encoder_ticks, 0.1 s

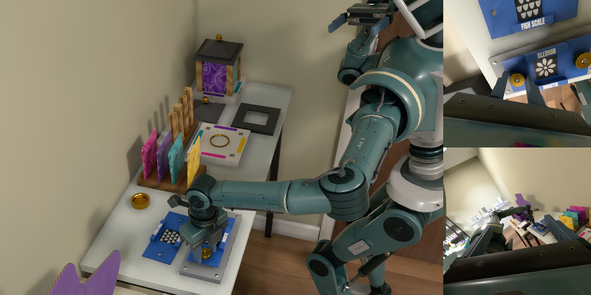R joints 53 -8 -25 144 -113 86 34, 220 78 441, 0 100 -7, 97 -1 -25, 110. L joints 85 107 -102 90 -88 73 -24, 245 637 48, 0 0 -100, -11 -99 0, 37. Torso joints 415. Base. Camera -253 1165 974, 50 -59 -63, -76 -65 0
2652,1959,1767,3684,761,3025,2439,110,3016,3267,885,3069,1044,2879,1773,37,415,0,0,2048

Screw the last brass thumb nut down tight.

2655,1959,1768,3682,761,3026,2441,110,3017,3268,886,3072,1043,2880,2114,37,415,0,0,2048
